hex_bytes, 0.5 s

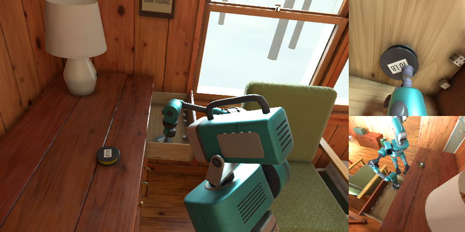R 36 771 945, -7 100 2, 86 5 51, 40. Camera 791, 5 55 83, 100 -10 0

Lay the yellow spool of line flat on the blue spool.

8227853828C4883801000
